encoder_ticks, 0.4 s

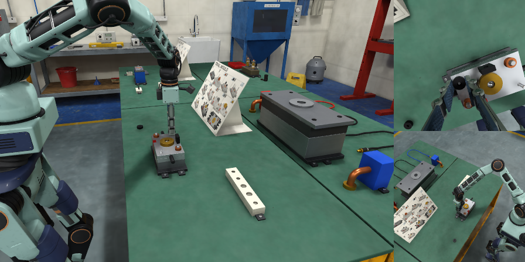R joints 26 61 58 103 -63 56 -115, 508 130 100, 0 0 -100, -10 -100 0, 29. Torso joints 428. Base. Camera 361 -832 552, 23 87 -43, 97 -25 0
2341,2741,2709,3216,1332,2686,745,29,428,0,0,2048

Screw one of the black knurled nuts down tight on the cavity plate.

2293,2688,2626,3212,1420,2627,1220,0,428,0,0,2048
